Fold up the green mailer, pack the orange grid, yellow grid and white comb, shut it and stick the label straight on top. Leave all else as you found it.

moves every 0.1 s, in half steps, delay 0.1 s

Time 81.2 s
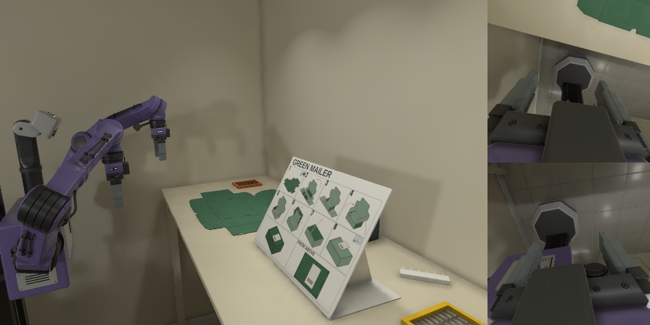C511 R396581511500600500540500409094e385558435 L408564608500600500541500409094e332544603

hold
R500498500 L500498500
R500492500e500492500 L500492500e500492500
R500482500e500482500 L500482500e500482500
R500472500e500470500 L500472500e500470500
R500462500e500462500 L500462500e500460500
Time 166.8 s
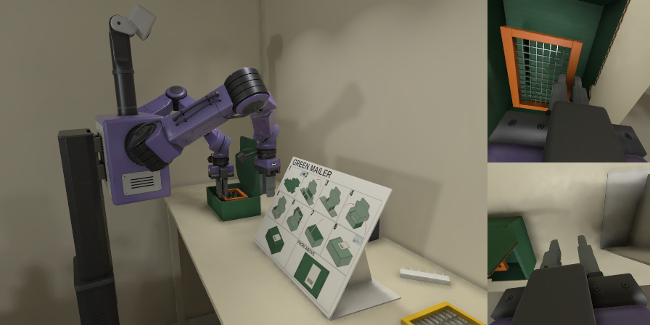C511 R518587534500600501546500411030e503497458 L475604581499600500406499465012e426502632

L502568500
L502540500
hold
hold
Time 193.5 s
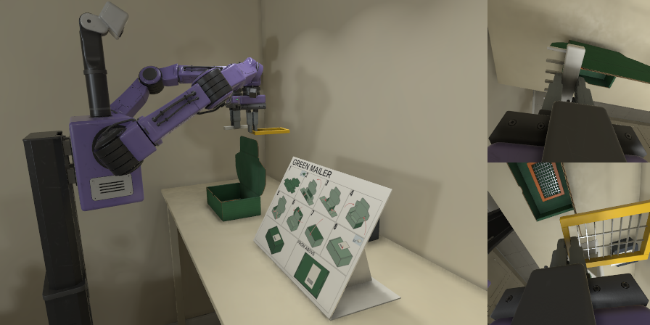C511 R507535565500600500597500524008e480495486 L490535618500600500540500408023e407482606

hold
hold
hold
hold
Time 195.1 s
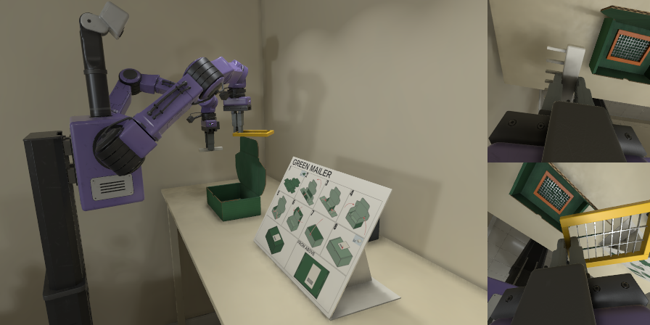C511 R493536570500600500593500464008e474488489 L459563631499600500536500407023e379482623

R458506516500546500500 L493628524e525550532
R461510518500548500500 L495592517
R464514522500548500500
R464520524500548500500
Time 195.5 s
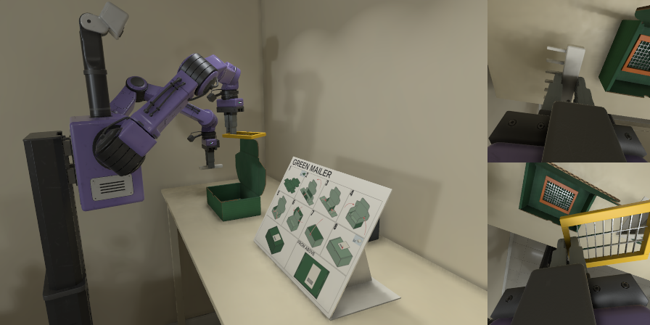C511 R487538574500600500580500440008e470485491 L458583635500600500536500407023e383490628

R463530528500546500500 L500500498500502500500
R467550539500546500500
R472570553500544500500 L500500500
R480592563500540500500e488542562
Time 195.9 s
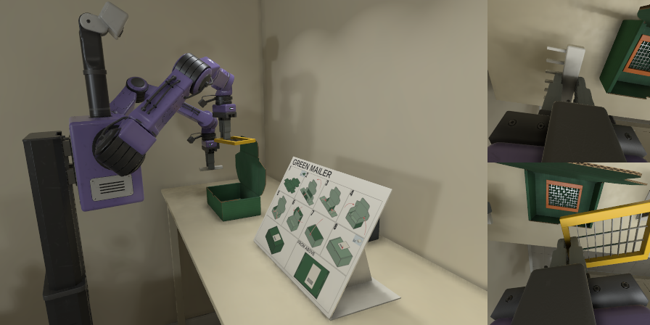C511 R481544579500600500560500420008e465484496 L458583635500600500535500406023e383491628

R485606568502534500500e491556569
R489614569502530500500e492568571
R493618565502528500500e488576572
R498618549502520498500e499578555
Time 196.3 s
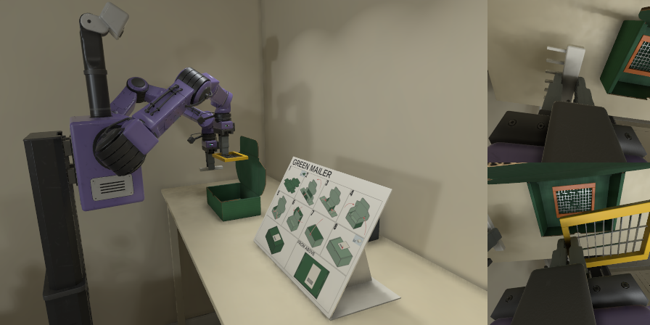C511 R478561590499600500542500409008e463492507 L458584635500600500535500406023e383491628

R502618532502512498500e511576536
R507616515e519568525
R507614507e520566518
R509614502e519568515
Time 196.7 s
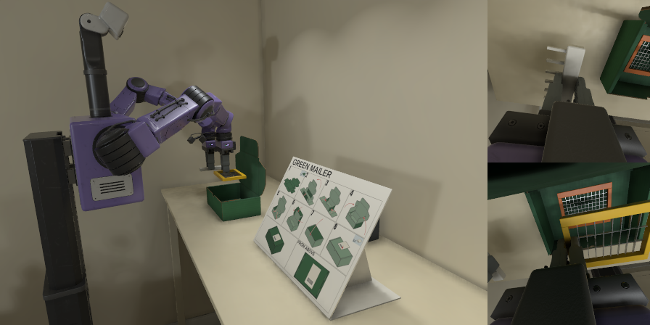C511 R478581596500600500535500406008e464505515 L458584635500600500535500406023e383491628

R509614502e515572513
R509610502e509572515
R509604502e508576511
R506586501e504564509
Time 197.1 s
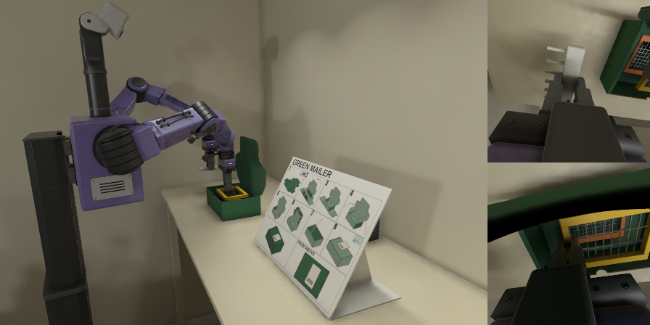C511 R480600597500600500535500406008e466517518 L458584635500600500535500406023e383491628

R504568499e503552504
R502540498e501530504
R500518498500500500500e499514504
hold
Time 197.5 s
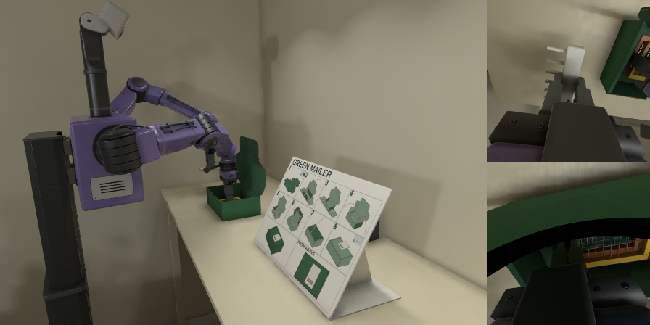C511 R480611597500600500535500406008e467527519 L458584635500600500535500406023e383491629

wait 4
R502502500
hold
hold
hold
R502502500500500500518
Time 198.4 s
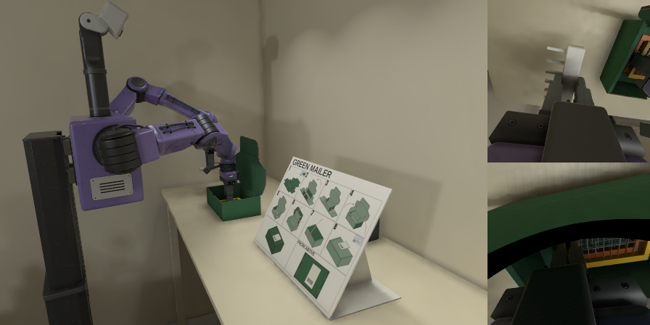C511 R480611597500600500535500406008e466527519 L458583635500600500535500406023e383491629

hold
hold
hold
R500480500
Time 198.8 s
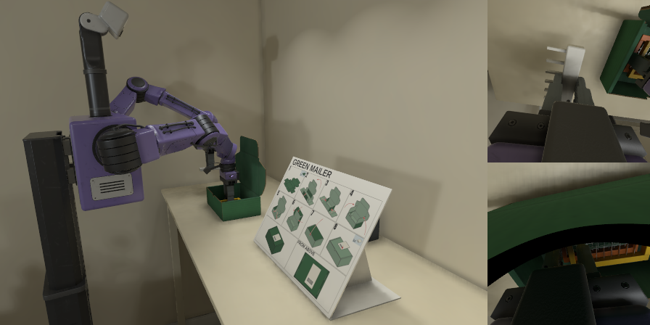C511 R480611597500600500535500406026e466527519 L458583635500600500535500406023e383491629

R500440500
R500400498
R501378494
R505390473e521424463
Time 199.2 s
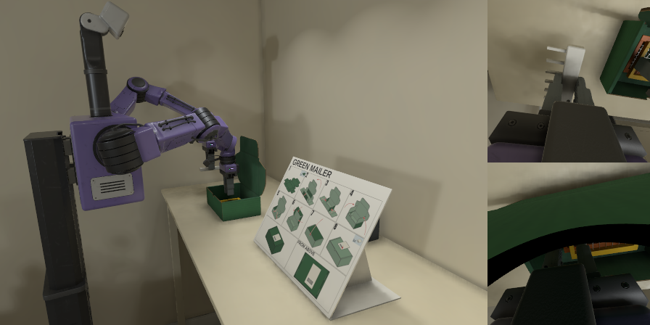C511 R481601597500600500535500406026e467522518 L458584635500600500535500406023e384491629

R515418440500498500500e540424437
R524452407500496500500 L510500480
R533476387500494502500 L529504441
R533490377498494502500 L546506405e553484469
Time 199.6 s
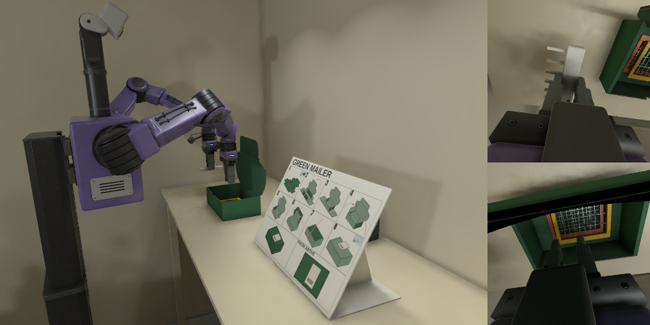C511 R483588587501600501536500407026e472508509 L459584634500600499535499406023e384491628

R534496373498494502500 L555506385e565484460
R534498373498494500500e542462392 L556506381e567488456
R532498375498494500500e535470391 L554508383e568490452
R530498376e529476390 L552508384e569494447
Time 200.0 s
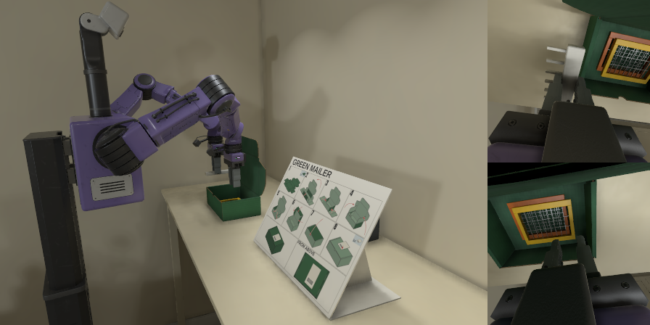C511 R489587566501600501540501408026e480499491 L468585615500600500535500406023e394488622

R530498376498494502500e522480387 L554510383e568498444
R532500373e516486387 L554510381e568502442
R534500373498494500500e510492386 L554512381e569508437
R534500375498494500500e504496385 L551528396e566518444
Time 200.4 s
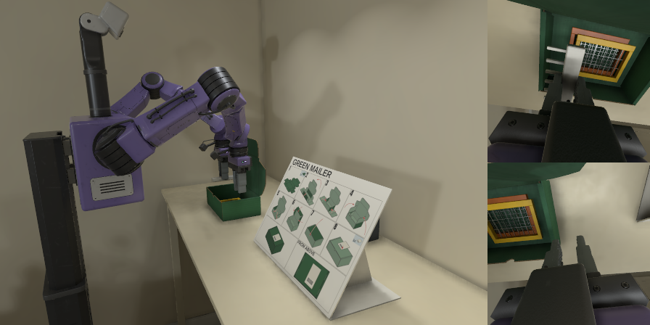C511 R495586545500600501542501409026e485495472 L477587595500600500535500406023e406487613

R532498375498494500500e497502384 L542556424e564534454
R524500397e495506403 L530578457e558544472
R514502438 L521588482500500498500e546550485
R505502475 L512582498e535546493
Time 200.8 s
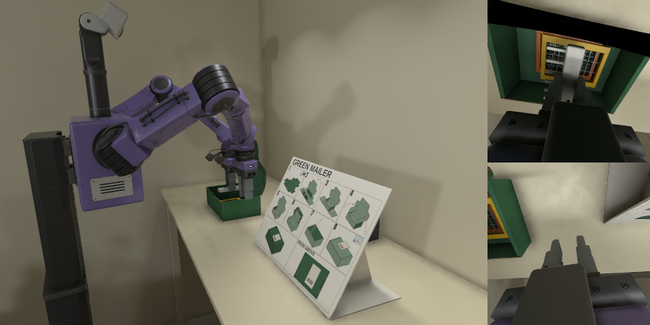C511 R500586526500600501545501411026e485495452 L484596583499600500535500406023e417492604

L505570505e526538497
L501548506e516526499
L498526502
hold
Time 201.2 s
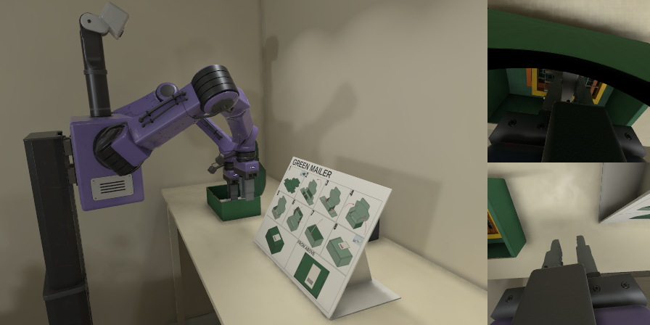C511 R500586524500600500545500411026e485496449 L485607583500600500535500406023e423499603

hold
hold
hold
hold
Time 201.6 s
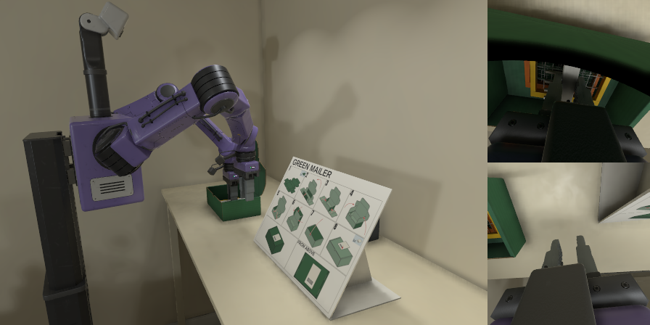C511 R500586524500600500545500411026e485496449 L485608583500600500535500406023e423500603

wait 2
L502500502
hold
L500500502
hold
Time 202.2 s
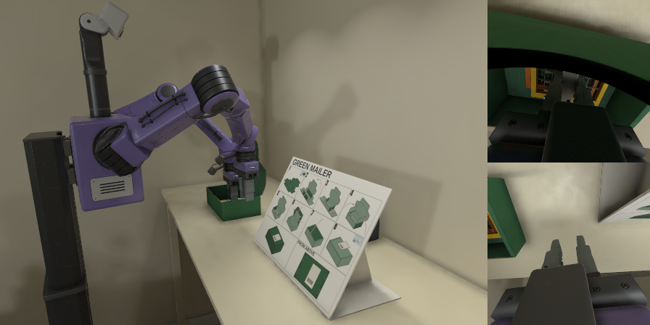C511 R500586524500600500545500411026e485496449 L485608583500600500535500406023e423500603

hold
L500500500500500500515
hold
L500500500
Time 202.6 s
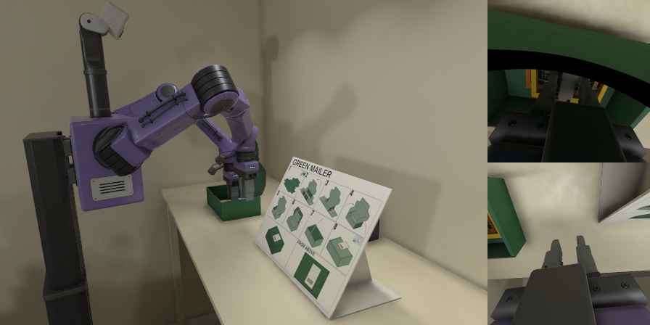C511 R500586524500600500545500411026e485496449 L485608583500600500535500406038e423500603

hold
R490498510507502503500 L496476499
R469494531516508507500 L491438496
R449494551524514509500 L487400495
R438496567531516510500 L482382493e448434506
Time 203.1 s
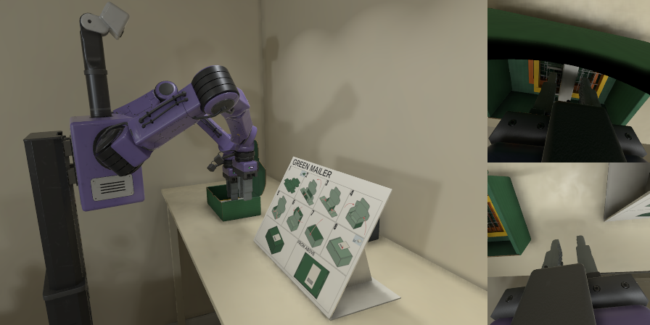C511 R497586527498600505543506410026e485496449 L485602583500600500535500406038e422497603

R436506578532516506500 L478376494502500498500e442434507
R440520589531512500500e509506535 L477376496503500495500
R444532595529510494474e507502558 L475376497502500491500
R448540598527508491500e503496577 L473376497504500491500
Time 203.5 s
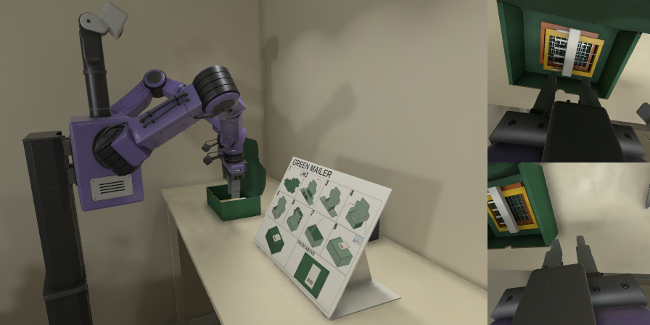C511 R487588540497597522535522409025e485496452 L481581582503600501535500406038e412486604

R455534580522504489500e500494571 L471376496504500489485
R471522549e498496549 L469376496504500489500
L474378503505500487490
R497502505 L484378513507500482500
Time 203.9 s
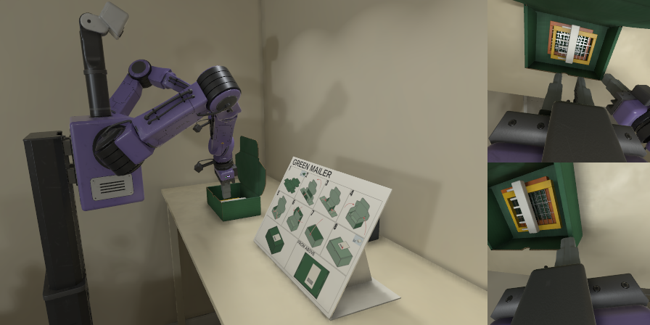C511 R481593552502594533534530411000e486495463 L476560582510599503535500406013e399475604

L507386533509500476487
L531398553511500471500
L563428561512500469500e485498505
L594462551511500473500e529510500
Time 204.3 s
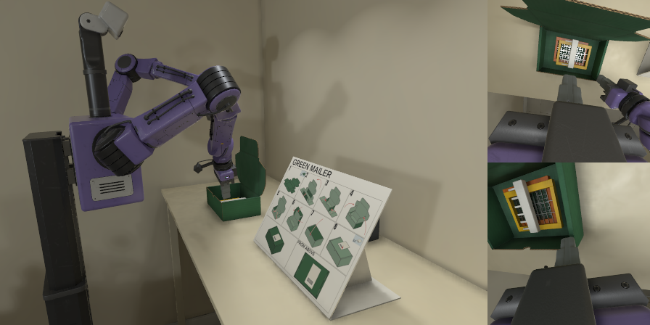C511 R480593552502594534534531411000e486495464 L478542587524597509535500406000e387470604

L615494534510500478500e564520491
L627510522508500480500e582526484
L609514515507500482500e570526484
L567510509
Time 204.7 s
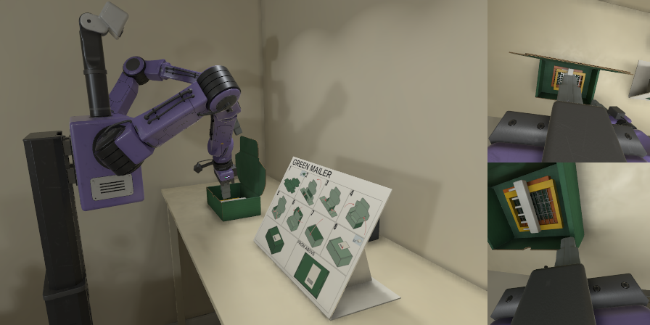C511 R481593553502594534534531411000e486495464 L497540594536592514535500406000e394472603

hold
L504500501
hold
hold
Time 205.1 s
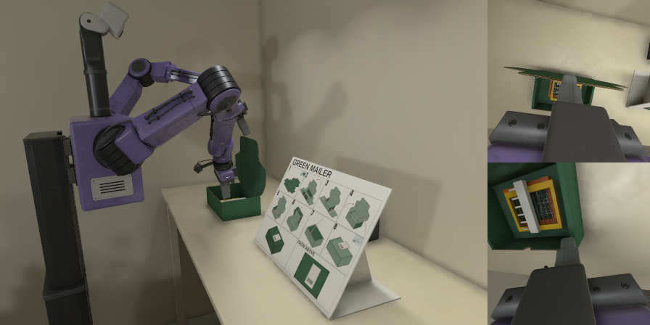C511 R480593553502594534534531411000e486495464 L502540595540591514535500406000e400475602

hold
hold
hold
R500500500 L500500500
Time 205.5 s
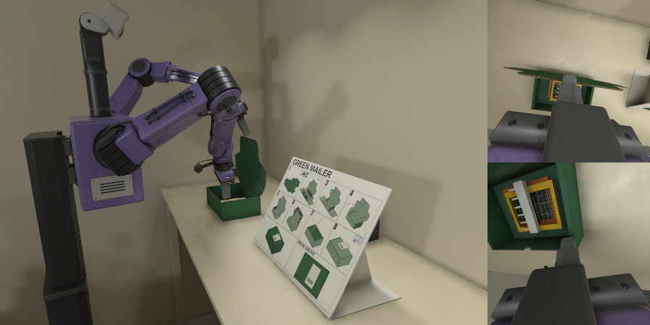C511 R481593553502594534534531411000e486495464 L503541594540591515535500406000e400475602

hold
R502500500
hold
hold
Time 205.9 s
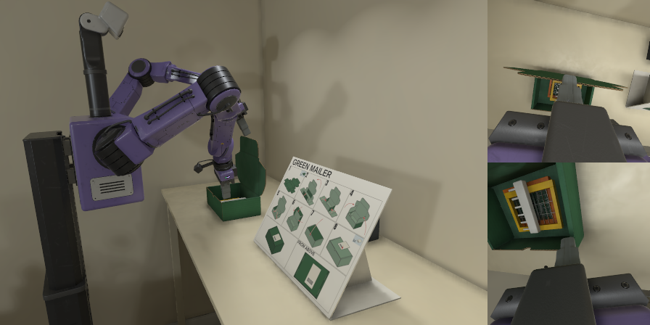C511 R481593553502594534534531411000e486495464 L503541594540591515535500406000e400475601

hold
R498510500 L500512500
R498518500500502500500 L500522500
R500526500 L500526500
R500528500 L500520498
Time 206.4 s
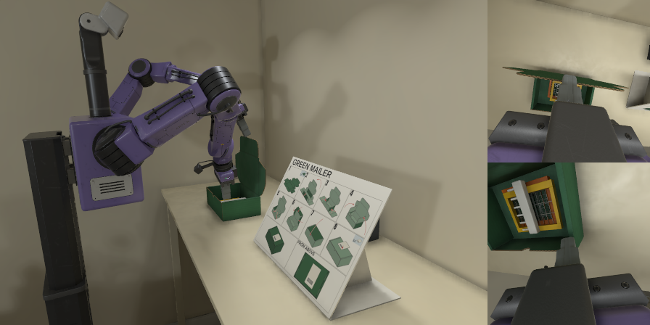C511 R481594553502594534534531411000e486496465 L503542594540591515535500406000e400475601

R500520500 L489512494
L478512490
L462514485
L451518481
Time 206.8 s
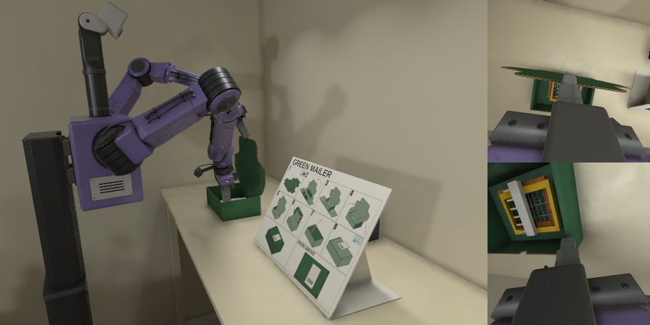C511 R481597553503594534533531411000e486496466 L501543594541590515535500406000e399474601

L451520481e464486503
L456522482e470490504
L462522485e476492505
L467524486
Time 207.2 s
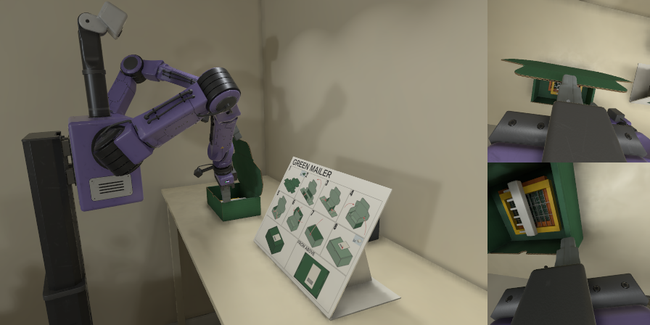C511 R481597553503594534533531411000e486496466 L493544591541590515535500406000e393471601

L471528489
L476532491
L480534492
L487536495
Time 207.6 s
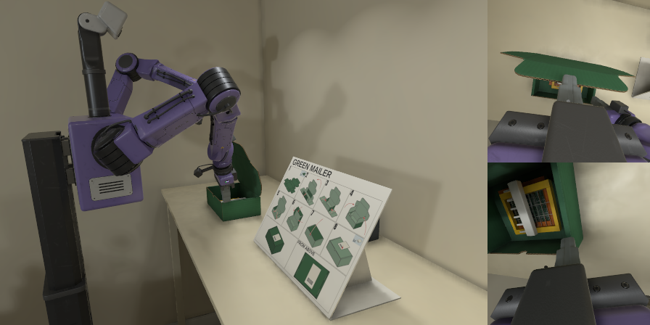C511 R481597553503594534533531411000e486496466 L487546588541590515535500406000e389469601

L489538494
L489536494
L491526496
hold
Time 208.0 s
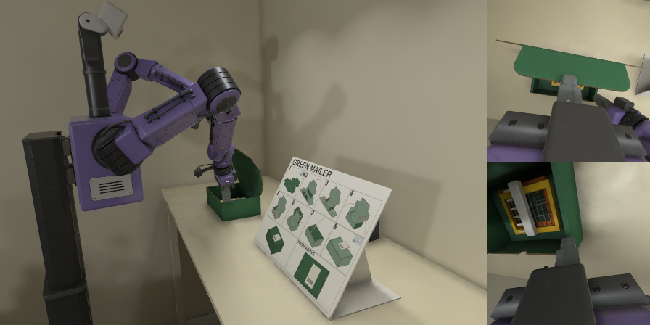C511 R481597553503594534533531411000e486496466 L484550587540590515535500406000e388468600

hold
hold
L502506500
hold
L495516497
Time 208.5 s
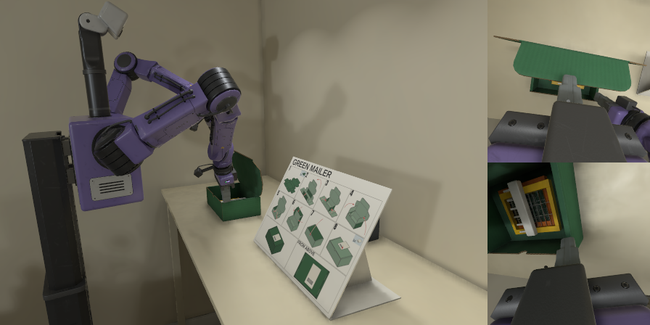C511 R481597553503594534533531411000e486496466 L483552587540590515535500406000e387468600

L484534493
L480554492e507500495
L486568493e521504492
R503492495 L500578500e538510488
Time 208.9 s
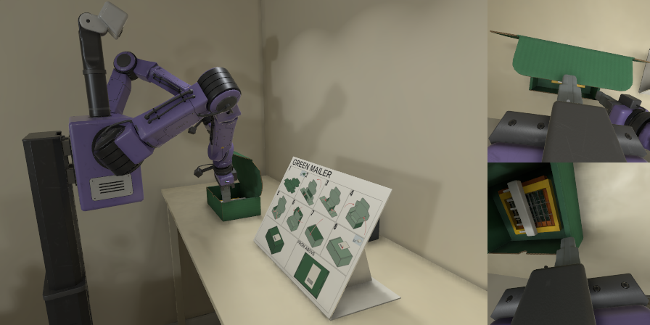C511 R481597553503594534533531411000e486496466 L481556586540590515535500406000e387468599

R507462486496498503500 L518584507e555516487
R521438471491498506500 L533582512e565524489
R535432450485496509500 L544570516e568532493
R545442432482496512500 L542552514e555528497
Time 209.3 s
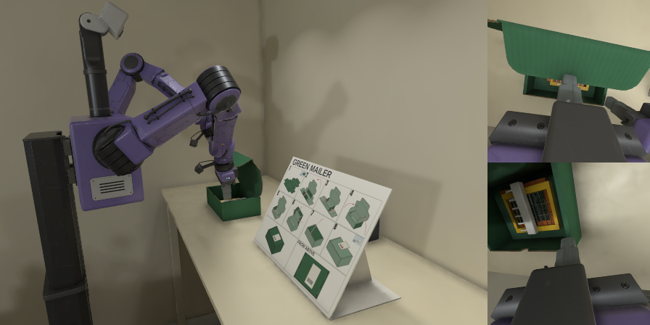C511 R482592551502595532533530411000e486495462 L482569587540591514535500406000e395470598

R552448422480494514500 L529532511
R564448434480494512500e498508449 L490520502500500502500
R586442460481496506500e499502484 L441518489499500504500
R602440490482502502500e502498518 L407514502498500509500
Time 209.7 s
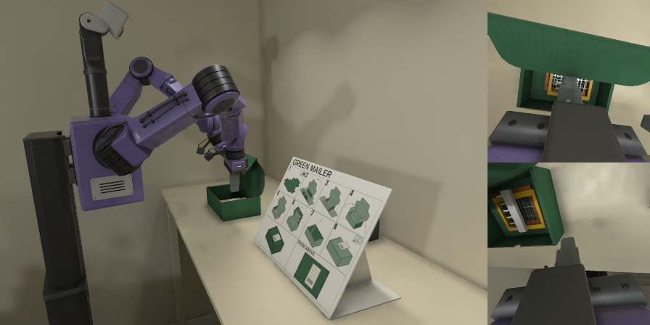C511 R491582539495597522534523409000e485496450 L487576588539591515535500406000e402474597

R611442513485512499500e503496544 L398504533495500513500
R611452533490522500500e507500564 L412492569492500520500
R606468550492534502500e507506578 L427482596490500522500
R586482550496532503500 L443480611489500525500
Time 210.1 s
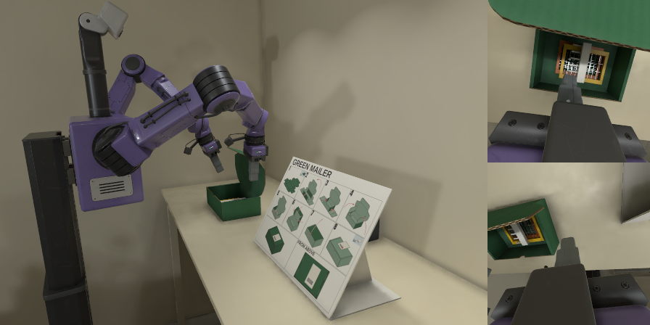C511 R508573539495599514529515405000e486496455 L472576592534593513535500406000e392471603

R551492533498522502500 L455480619487500525500
L467482621483500526500
L481488620476502525500e475566576
L497496619475502525500e503570567
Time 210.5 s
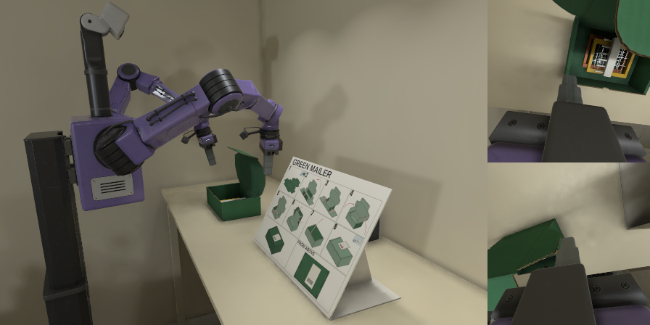C511 R519571546494599513515514402000e486497465 L464573611520598505535498406000e380478619

L514500620472502524500
L541502604477498519500
L576496573484488511500
L602492541493478507500
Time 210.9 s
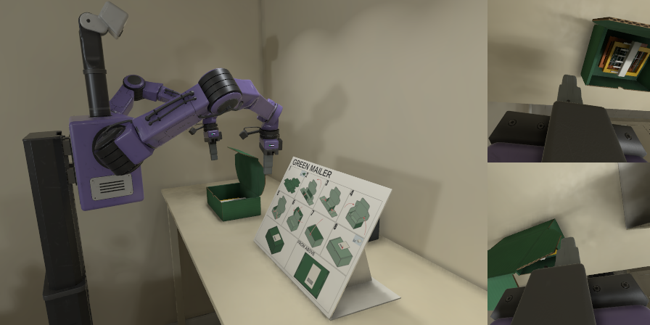C511 R519570546495599513514514402000e486497464 L465573631507599489535488407000e383489628

L614486520497466505500
L597488507501468504500
L560492502500478500500
R498500502 L527498501
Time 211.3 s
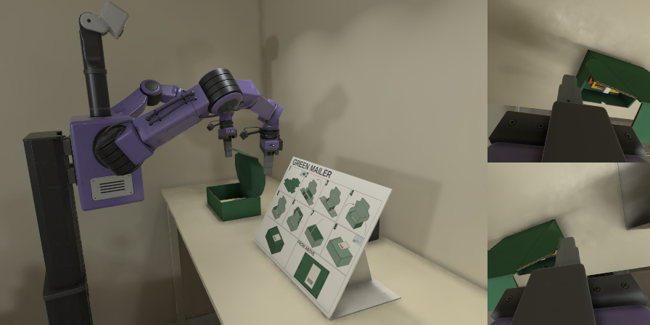C511 R519571545495599513514514402000e486497464 L482571637504599486550486414000e401495623

hold
hold
hold
hold
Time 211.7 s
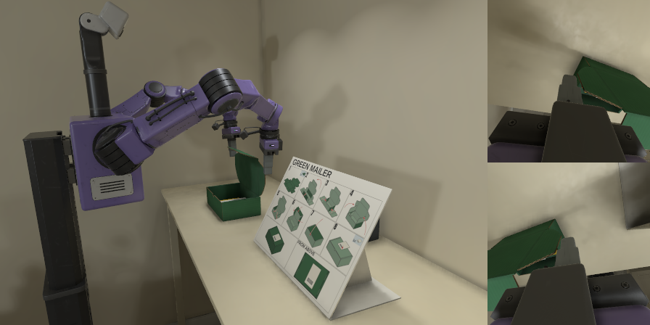C511 R519570546495599513515514402000e486497465 L485571637505599486553486417000e404496622

hold
R497500507 L503500493
R493500516 L503498485
R490500520 L506498478
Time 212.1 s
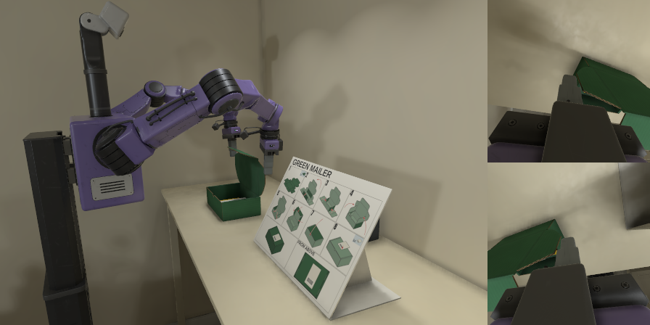C511 R519571546495599513514514402000e486497465 L486571637505599487553486417000e404496622

R492500520500502500500 L507498476
R495500513 L507500482500500502500
R495500507
R490502502 L495502493e495502505
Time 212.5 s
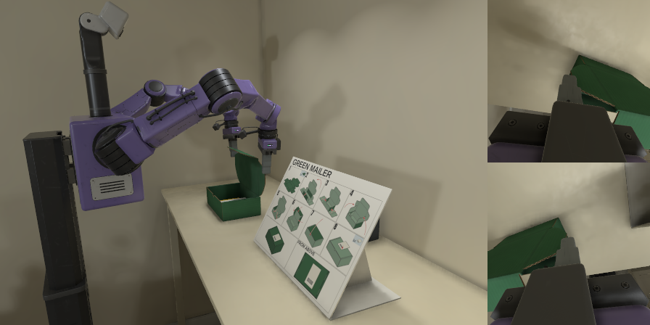C511 R518571549495599513514514402000e486497468 L486570633505599487553486416000e405495620

R484504499 L487504488
R475504499 L480504484
R469504500 L478504480
R462504504 L474504473
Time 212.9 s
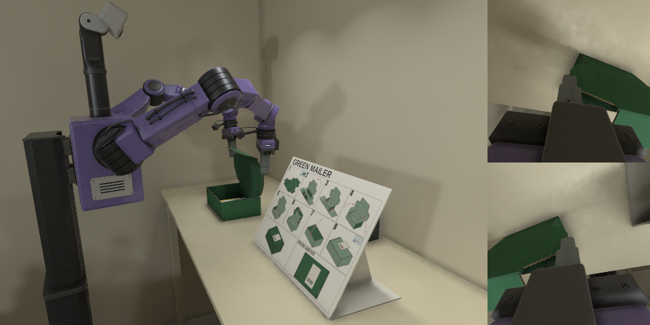C511 R516571549495599513514513402000e486496467 L485571632505599488553487416000e403494621

R457504509 L473504465
R448502516e494490499 L472502453
R442502524 L474502444
R444502534 L480504439
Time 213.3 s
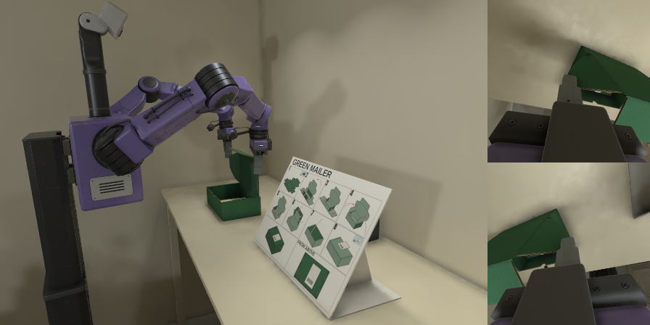C511 R509571549496599513514513402000e484493466 L480570628505599488553487416000e399490621

R449504543 L489504435
R459504549 L500504437
R469504551 L509504443
R483502538 L511502461
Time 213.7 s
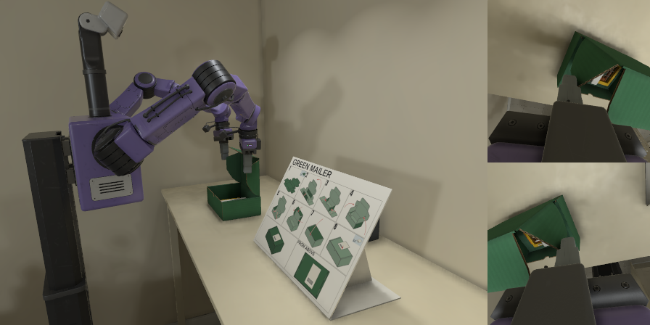C511 R500571555495599513514513402000e483491470 L477571617505599487553487416000e396486619

R495502515 L507502486
R515502471e508504470 L494502532e487510517
R535502430e511504434 L482500575e476518533
R555500407e514508416 L480500606e475528538
